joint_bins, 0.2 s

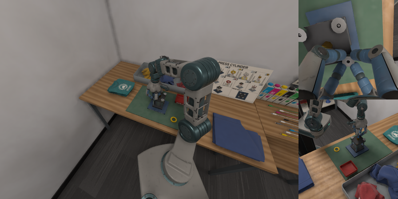R joints 39 -59 12 108 0 60 -69, 522 18 151, 0 0 -100, 1 100 0, 18, tips 0 -18 158, 19 0 157, 0 19 157, -19 0 158. Torso joints 585. Base. Camera 16 149 733, 64 -12 -76, -18 -98 0

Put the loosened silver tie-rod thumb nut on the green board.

132 123 130 125 129 128 50 5 128 128 128 128 128 128 128 128 128 128 128 128 128 128 128 128
